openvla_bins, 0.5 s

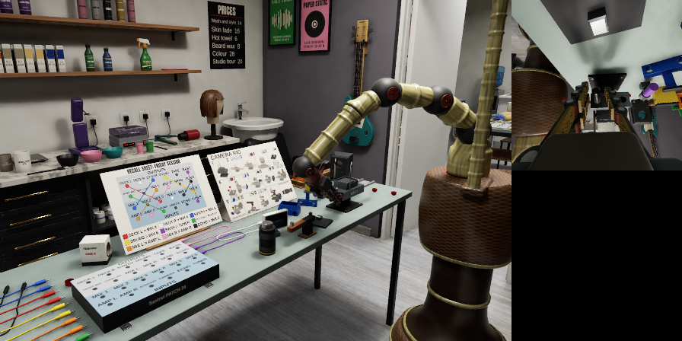R 335 120 1604, 56 48 68, -69 -19 70, 31. Base. Camera 629, -1 -96 -27

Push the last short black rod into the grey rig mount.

125 125 124 127 128 129 61 128 128 128
